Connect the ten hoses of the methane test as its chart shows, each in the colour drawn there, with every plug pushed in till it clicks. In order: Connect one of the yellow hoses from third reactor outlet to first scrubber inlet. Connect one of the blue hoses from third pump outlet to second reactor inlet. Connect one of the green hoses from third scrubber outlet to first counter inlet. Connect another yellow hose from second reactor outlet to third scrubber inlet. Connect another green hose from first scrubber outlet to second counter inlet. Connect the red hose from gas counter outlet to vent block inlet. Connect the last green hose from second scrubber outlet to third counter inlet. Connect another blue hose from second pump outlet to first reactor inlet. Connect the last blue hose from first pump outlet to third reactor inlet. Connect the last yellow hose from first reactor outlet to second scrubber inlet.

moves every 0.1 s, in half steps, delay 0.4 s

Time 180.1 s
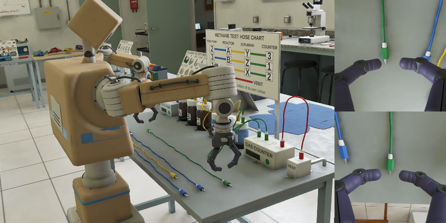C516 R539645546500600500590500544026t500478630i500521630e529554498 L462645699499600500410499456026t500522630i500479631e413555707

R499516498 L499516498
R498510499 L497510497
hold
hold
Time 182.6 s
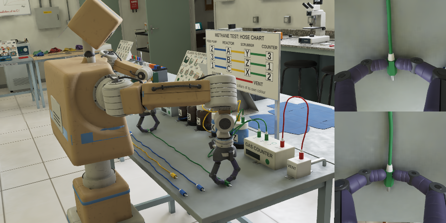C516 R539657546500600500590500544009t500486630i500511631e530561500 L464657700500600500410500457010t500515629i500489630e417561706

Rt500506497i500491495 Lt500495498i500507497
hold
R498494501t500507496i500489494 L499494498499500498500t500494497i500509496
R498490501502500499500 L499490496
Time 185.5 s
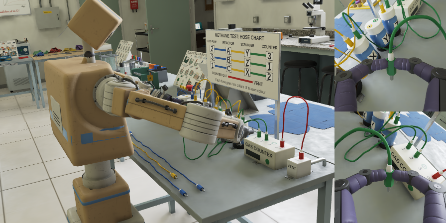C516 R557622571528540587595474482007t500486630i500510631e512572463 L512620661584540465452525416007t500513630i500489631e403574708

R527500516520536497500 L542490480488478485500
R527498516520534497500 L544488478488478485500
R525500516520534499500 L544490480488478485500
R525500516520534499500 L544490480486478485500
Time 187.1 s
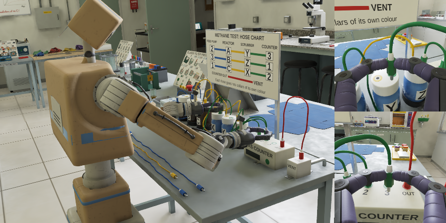C516 R587624584590500544544500410007t500487630i500511631e517605501 L554614648600500510510500400007t500513630i500489631e442603677

hold
hold
hold
hold
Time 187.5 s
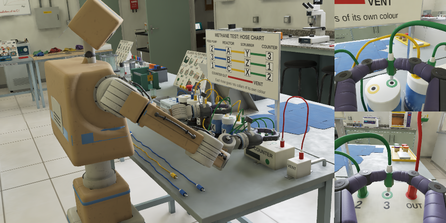C516 R595627588590500544544500410007t500487630i500511631e517606507 L562617649599499510510500401007t500513630i500489631e446603671

hold
R496494501
L496496501
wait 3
R496504501 L498502499
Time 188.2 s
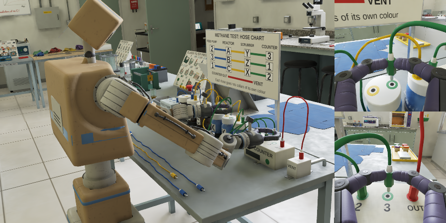C516 R595627588590500544544500410007t500487630i500511631e517606508 L563617649599500510510500401007t500513630i500489631e447603671

R496510501 L496508499
R496508501 L496506499
R496504501 L496504501
R498506501 L496506501
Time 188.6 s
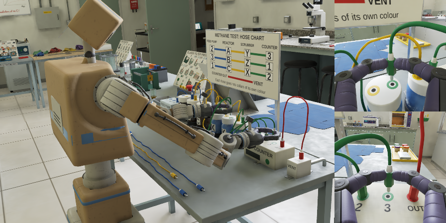C516 R595627588590500544544500410007t500487630i500511631e517606508 L563617649599500510510500401007t500513630i500489631e447603671

R498508501 L498508499
R496510501 L498512499
R496512499 L496514501
R496518501 L496518501
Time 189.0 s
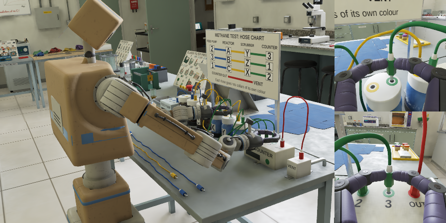C516 R595629588590500544544500410007t500487630i500511631e516607509 L563619649599500510510500401007t500513630i500489631e446604670

R498524501 L498522501501500502500
R498522501 L498522501
R498524501 L498526501
hold
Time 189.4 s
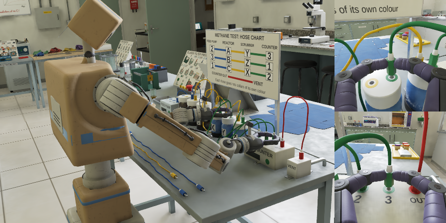C516 R595631588590499544544501410007t500487630i500511631e515608510 L563621649599499510510500401007t500513630i500489631e446606669

R498514501 L498514501
R498504501e506494498 L498502501
R498494501 L496494499
hold
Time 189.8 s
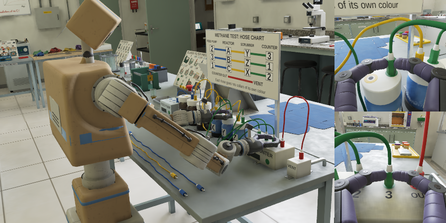C516 R595634588590499544544500410007t500487630i500510631e514610512 L563624649599499510510500401007t500513630i500489631e447607667

L496494499
hold
hold
hold
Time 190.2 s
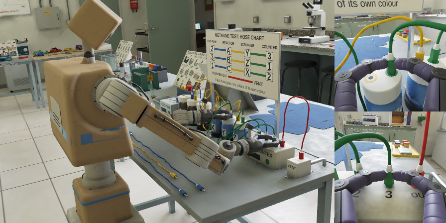C516 R595634589590500544544500410007t500487630i500510631e515609512 L563624649599500510510500401007t500513630i500489631e446607668

Rt500514491i500479485 Lt500486491i500522485
Rt500505497i500492496 Lt500495498i500508496
Rt500499500i500501500 Lt500501500i500499500
Rt500497500i500503500 L498494501t500503500i500497500
R498494501t500494500i500505500 Lt500506500i500495500
Rt500489501i500512500 L498496501t500511501i500488499
Rt500489501i500512499 Lt500507500i500490499
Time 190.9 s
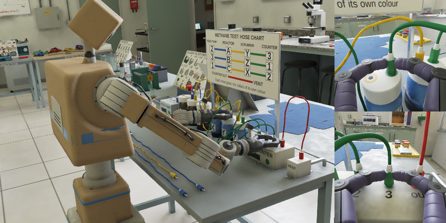C516 R595634588590500544544500410007t500486630i500511631e515609511 L563624649599500510510500401008t500513630i500489632e446607668

Rt500490501i500512499 Lt500503499i500494499
Ri500509500 Lt500499500i500499500
Rt500496500i500507501 Lt500498500
Rt500498500 Lt500499500
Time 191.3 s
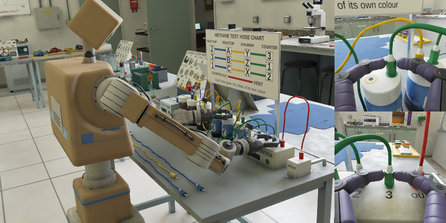C516 R595633589590500544544500410016t500481630i500514631e515609511 L563623649599500510510500401019t500519630i500484631e446607668

Rt500499500i500502501
Ri500501502
Rt500500501i500499502
R499496502 L496498501
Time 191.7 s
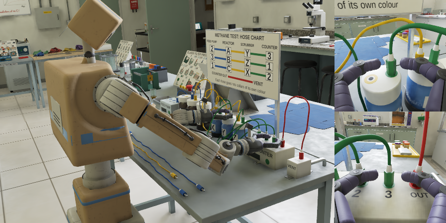C516 R595633588590500544544500410034t500474630i500525630e515609511 L563623649599500510510500401027t500522630i500479631e446607668

R496496501t500500502i500498501 L494498500
R493496498i500497500 L489496499e501494504
R484496494t500500501i500497500 L479496499
R474496488i500497499 L468494498
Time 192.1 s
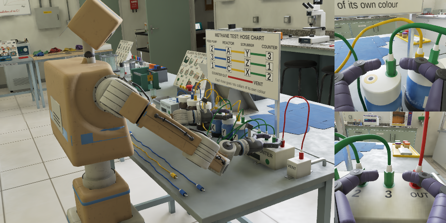C516 R595633588590500544544500410034t500475629i500525631e515609510 L563623649599500510510500401026t500522630i500479631e446607668

R462494481498500499500t500503499 L458494497
R455490479496496499500 L449492497502502501500
R456488476492490500500 L447492502505506503500
R461488477487484499500e512472445 L452494505505510505500e471484547
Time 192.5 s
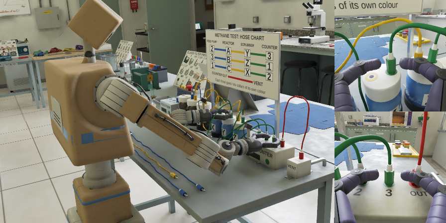C516 R593633588590500544544500410031t500475631i500523631e515609509 L561623649599500510510500401026t500522630i500479631e445606670

R468488480482478501500 L458496507508514508500
R474486482477472500500 L464496512511516510500
R476486481475470500500 L464496512511518510500
R476486481475470500500 L464494512509518510500
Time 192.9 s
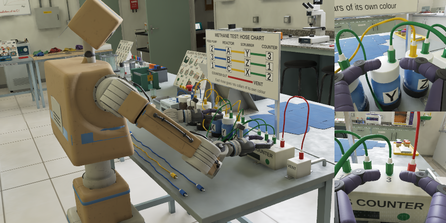C516 R585632583588502547547497412027t500478630i500521631e514608501 L551622648600502508508502400026t500522630i500479631e439607677

R477486483476470502500 L464496512509518512500
R477486483474470503500 L464496514511518511500
R477486483474470503500 L464496514511518511500
R479486483476470502500 L466496513509518512500
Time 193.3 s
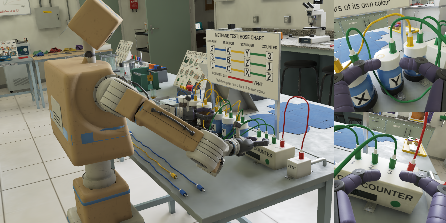C516 R579630579578511561562484423026t500478630i500521631e517598487 L543622650600508498497509400026t500522630i500479631e432601688

R478486481476468502500 L466496511509518512500
R476486481474468503500 L464498512509518512500
R477484483474470503500 L464496514509518512500
R479484483474472503500 L466496511511516511500e479458520
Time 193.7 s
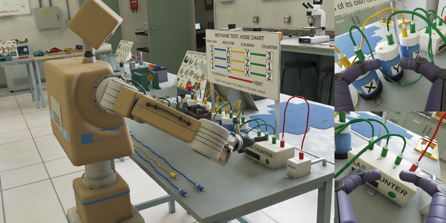C516 R573628576564524573577472442026t500478630i500521631e518586475 L535622653597517486483516403026t500522630i500479631e424593697

R479486483474472503500 L466496511511516511500e482458517
R479486483474470503500 L466496513509518512500
R479486485474470503500 L464496512509518512500
R481486484474472503500e512464513 L464496514512518513500
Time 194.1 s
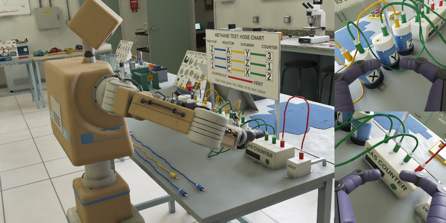C516 R568626573546539580588465467026t500478630i500521631e516576468 L527622655593527475469521407026t500522630i500479631e417585703

R483490482474476503500e512466515 L465500518512518515500
R486496479474480503500e513468519 L466502521515516519500
R488502478472486503500e514474523 L466506528518514522500
R492506477472490503500 L465506532519514524500
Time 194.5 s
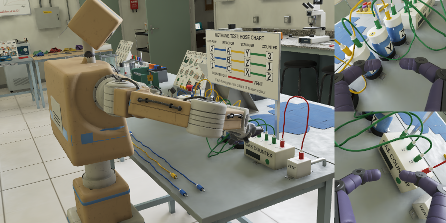C516 R563624569528555579592462494026t500478630i500521631e516568467 L520622657586537466456525414026t500522630i500479631e412577706

R493512473472494503500 L462510537522514527500
R493510473472494505500 L465510538522514529500
R493512473472494505500 L464510537522514529500
R493512475472496503500 L464510537522512529500
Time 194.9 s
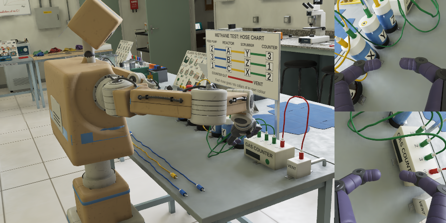C516 R560624564516570570592465514026t500478630i500521631e518562470 L512624662576552462442528423026t500522630i500479631e409569708

R493512475471496501500 L464512537524512529500
R493512475472494503500 L466512534524514527500
R493512473472494503500 L466510534522514529500
R493512473472496503500 L466512534522514529500e543464484
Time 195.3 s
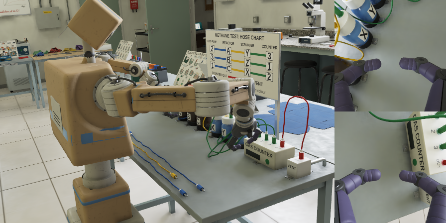C516 R559628558510583555593472526026t500478630i500521631e521558475 L504627671559572465429526434026t500522630i500479631e409562708

R495512474472496503500 L466512534524514529500
R493514473472494503500 L464512537524514529500
R493514473474494503500 L464512535524514527500
R493512475474496503500 L466514534524512527500
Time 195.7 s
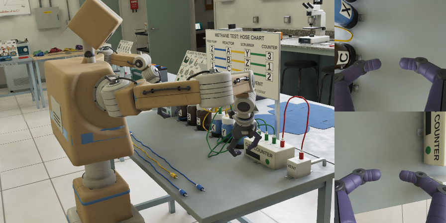C516 R557631552506593537592480534026t500478630i500521631e524554481 L496631679540588473418520446026t500522630i500479631e415556707

R494510477476496502500e509484549 L471512531521512525500
R494510479478496502500e508488545 L474510526518510522500
R494506485484498500500 L478506518515508517500
R494502491490498501500 L486502510509504510500
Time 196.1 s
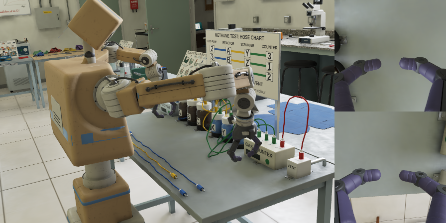C516 R556635546502598518591491541026t500478630i500521631e526552489 L487634688518597486410511457026t500522630i500479631e422550703

R495500495 L492502502503502505500
hold
hold
hold
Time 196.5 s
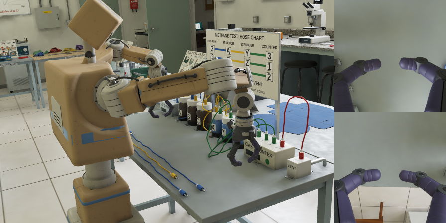C516 R556637541501600502590499544026t500478630i500521631e528549497 L482637694502600498406501465026t500522630i500479631e430548699

hold
R498498499
R499500498
hold
R498498499 L499498498
hold
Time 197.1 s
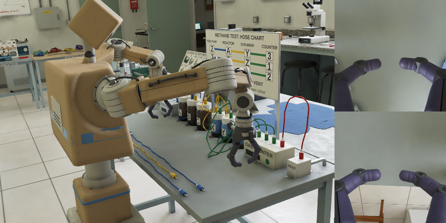C516 R555638540500600500589500545026t500478630i500521631e528549498 L481638694500600500406500466026t500522630i500479631e431548699

L498498499
B499501500
B492504500
B480510500
B468517500
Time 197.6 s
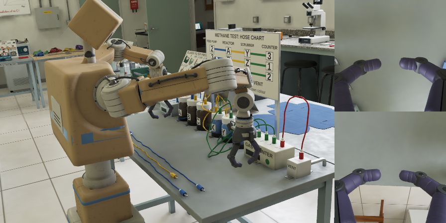C516 R555638540500600500589500545026t500478630i500521631e528550498 L481638694500600500406500466026t500522630i500479631e431548699

B458522500
B452525500
B450525500
B454523500
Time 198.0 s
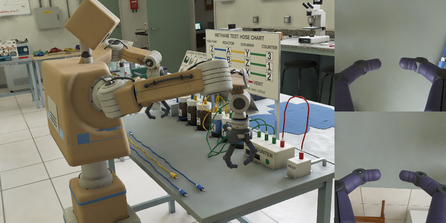C516 R549639540500600500589500545026t500478630i500521631e523550497 L475638694499600500406499466026t500522630i500479631e426548699

B462520500
B474514501
B487507501
hold
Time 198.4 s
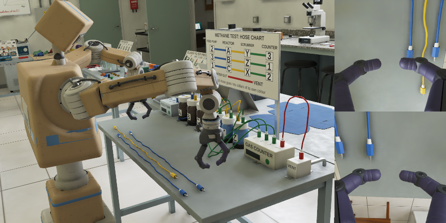C516 R525638541500600500589500545026t500478630i500521631e501550498 L451638695500600500406500466026t500522630i500479631e404548699

hold
hold
hold
hold
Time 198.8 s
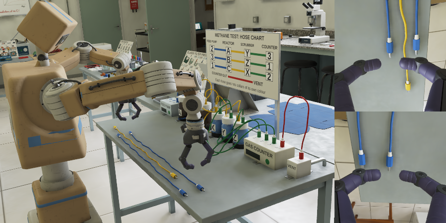C516 R515638542500600500589500545026t500478630i500521631e488550499 L440638696500600500406500466026t500522630i500479631e391548699

hold
hold
R498508499 L498508499
R497520497 L498522499
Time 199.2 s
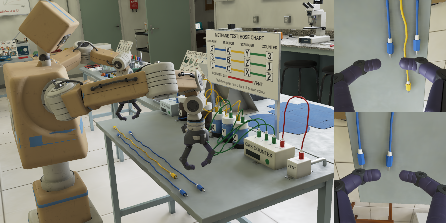C516 R515638542500600500589500545026t500478630i500521631e488550499 L440638695500600500406500466026t500522630i500479631e390548700

R497538497500502500500 L498540499
R499552496 L497554497
R498552499 L497554497
R497546497 L498548499501502498500
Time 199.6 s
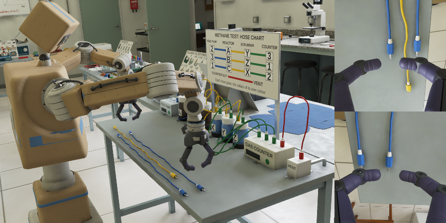C516 R515640542500600500589500545026t500478630i500521631e488550499 L440639695500600500406499466026t500522630i500479631e391548700

R498534499 L498536499
R498526499 L498526499
R498516499 L498518499
R498510499 L498510499
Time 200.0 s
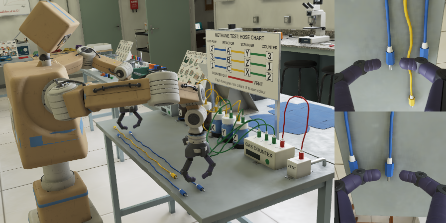C516 R515651541500600500590501544026t500478630i500521631e489556500 L440651695499600500406499466026t500522630i500479631e393555700

R498502501
hold
hold
hold
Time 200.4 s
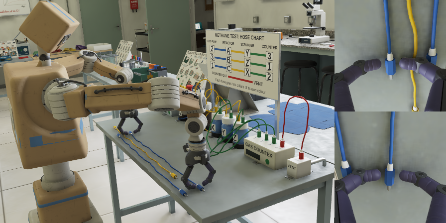C516 R515657541500600500590500544026t500478630i500521631e489560501 L440657695500600500406500466026t500522630i500479631e393559700

L498498501
hold
hold
R497498497
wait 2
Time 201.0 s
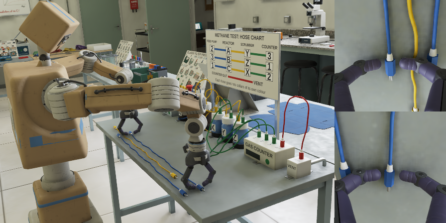C516 R515657541500600500590500544026t500478630i500521631e489561501 L440657695500600500406500466026t500522630i500479631e393560700

hold
R498496501t500503500i500495500 Lt500496500i500505500
hold
Rt500503500i500495500 Lt500496500i500505500
Rt500503500i500495500 Lt500497500i500505500
Rt500503500i500495500 Lt500497500i500505500
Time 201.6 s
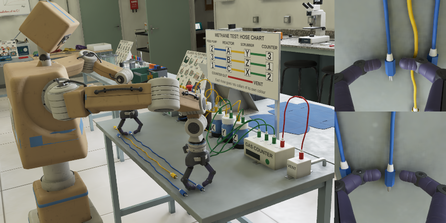C516 R515657541500600500590500544026t500478630i500521631e489561501 L440657695500600500406500466026t500522630i500479631e393560700

Rt500503500i500495500 Lt500497500i500505500
Rt500504500i500495500 Lt500497500i500505500
Rt500504500i500495500 Lt500498498i500505497
Rt500504500i500498500
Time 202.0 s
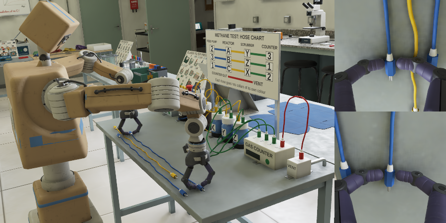C516 R515657541500600500590500544016t500482630i500515631e489561501 L440657695500600500406500466015t500517630i500485631e393560700

Rt500502498i500495497 L498498499t500497498i500507496
Li500505498
Rt500503498i500492496
Rt500504498 Lt500497499
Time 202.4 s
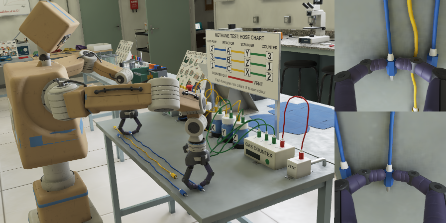C516 R515657541500600500590500544009t500485630i500511631e489561501 L440657695500600500406500466011t500515630i500488631e393560700

Rt500505498i500492496 Lt500496499i500506498
Lt500495498i500506497
Rt500506497i500491495 Li500508497
R498494499500502500500t500507496i500490494 L498494499t500494497i500509496
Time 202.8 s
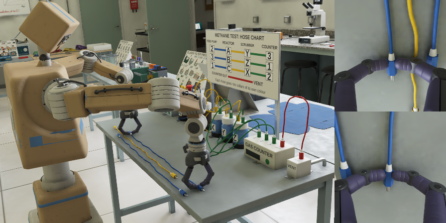C516 R515657541500600500590500544009t500485630i500510631e489561501 L440657695500600500406500466008t500515629i500490630e393560700

R496490501502502499500 L499490496499498498500
R495480505506502498500t500508496i500488493 L500480492497496495500t500493496i500510494
R493468512512502497500 L503466489495496491500
R491460519517504495500t500509495i500486492 L510458485492494486500t500492495i500512493e475482513
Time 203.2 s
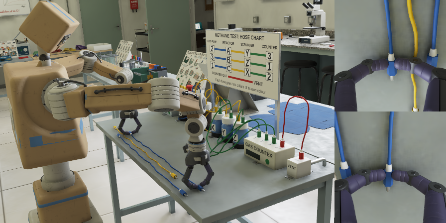C516 R515657541500600500590500544008t500485630i500510631e489561501 L440657695500600500406500466007t500514630i500490630e393560700

R489456530524508496500e491482467 L517456479488492478500e466480513
R491458538528508495500i500485491e491488465 L522456475485490475500t500491495i500514492e459492517
R491462544531508494500t500510494i500484490 L529462476484488471500e456504520
R492466548533510493500 L533466475483486469500t500490494i500515491
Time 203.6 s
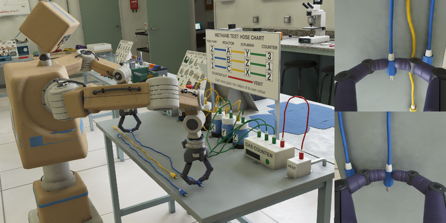C516 R514652543502600506591496542008t500485630i500510631e489559497 L441652693505600498407504464007t500514630i500490631e390558701

R491466550535510493500t500511493i500483489 L533466475483486467500t500489494i500516490
R490468548535510493500 L532468473483488467500
R492466548535510493500t500512493i500482488 L532466473483488467500t500489493i500517489
R492466548535510491500t500513492i500481487 L533466475483486469500t500488493i500518488
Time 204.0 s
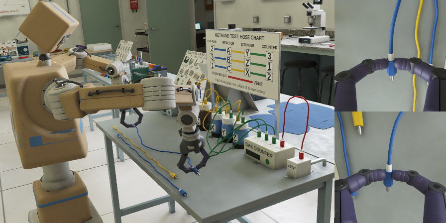C516 R513644553508596527593483534008t500485630i500510631e486557488 L448644688526596488413518455007t500514630i500490631e381556705

R491466550537510490500 L533466475483486467500t500488492i500519487
R491468550537510492500i500480486 L532466473483486467500
R492468548535510493500t500514491i500479485 L532468473483488467500t500487491i500520486
R493468550535510493500 L534468472483488467500t500486491i500521485
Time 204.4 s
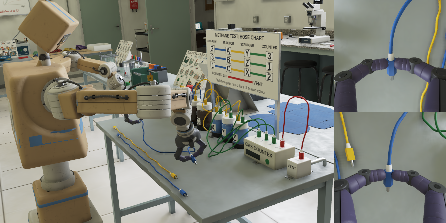C516 R512636564516586549593471521008t500485630i500510631e483560480 L456637682549585481423531444007t500514630i500490631e372559709

R491468550535510491500t500515490i500478484 L532468473483488467500
R490468548535510491500 L533468475483486467500t500486490i500522484
R493468550535512493500i500477483e503530510 L534470474483484467500
R496472549534512495500t500516489i500476482 L535472476482484472500t500485490i500524483e514528496
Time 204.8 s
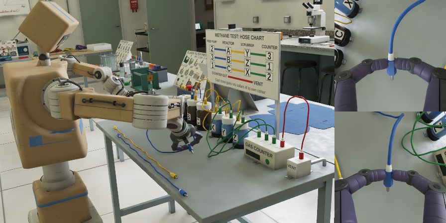C516 R510629576526569568592462504008t500486630i500510631e481565476 L464629676569568477438540432007t500513630i500490631e366564710

R500474548533514499500 L537474482481482474500e521528494
R502476545532516502500t500517488i500475481 L538474486479480477500t500484489i500525481e528534490
R506476544530518504500 L538476488480478479500e530534490
R506476546531520506500t500518487i500474479 L540476487478478479500t500483488i500526480
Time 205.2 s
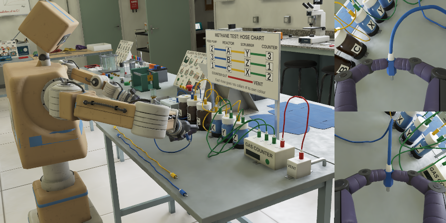C516 R509622587535548580590458486007t500486630i500510631e481571476 L473622671585548478456542421007t500513630i500490631e364570710

R506478546531520506500 L540476487478476479500
R508478544529518507500 L539478490478476479500
R506476544529518507500 L540476487478476479500i500527479
R506476546529520507500 L542476489478476479500
